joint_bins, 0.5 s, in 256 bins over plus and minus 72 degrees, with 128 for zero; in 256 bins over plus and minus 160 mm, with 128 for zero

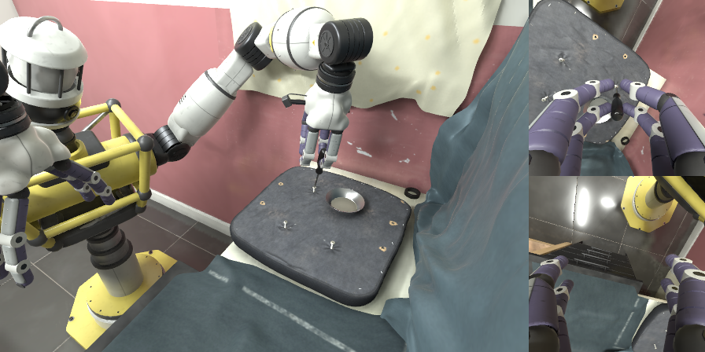R joints 126 20 -65 101 125 -115 -30, 479 -83 218, 0 0 -100, -58 81 0, 202, tips 29 -117 235, 29 116 235, -29 116 235, -29 -116 235. L joints 163 37 -143 76 -47 113 155, 640 556 229, -23 11 -97, -70 67 25, 11, tips 29 19 235, 29 -18 235, -29 -22 235, -29 24 235. Torso joints 222. Camera 1106 -32 672, -62 53 -58, 65 76 0

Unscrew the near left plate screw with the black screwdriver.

128 128 128 128 128 128 128 255 128 128 128 128 128 128 128 128 128 128 128 128 127 130 131 128 126 129 135 15 128 128 128 128 128 128 128 128 128 128 128 128 128
